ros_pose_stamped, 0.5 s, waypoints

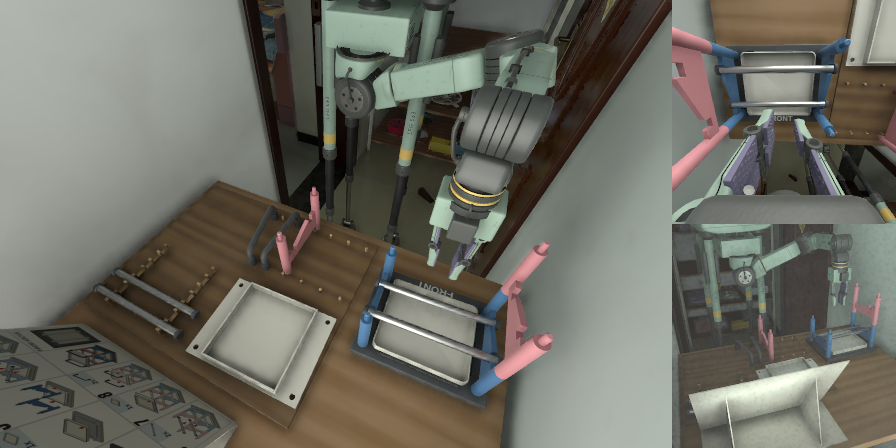R 671 284 225, 1 2 -100, -7 -100 -2, 25. Base. Camera 1006 213 643, -62 -23 -75, -34 94 0
pose: {position: {x: 0.6712, y: 0.2836, z: 0.2250}, orientation: {x: -0.999, y: 0.034, z: -0.002, w: 0.009}}
gripper: {position: 0.0252}
base: {forward: 0.0000, left: 0.0000, turn_left: 0.000}

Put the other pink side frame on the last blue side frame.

pose: {position: {x: 0.6192, y: 0.0900, z: 0.1905}, orientation: {x: -0.999, y: 0.039, z: 0.000, w: -0.001}}
base: {forward: -0.0002, left: 0.0001, turn_left: 0.000}
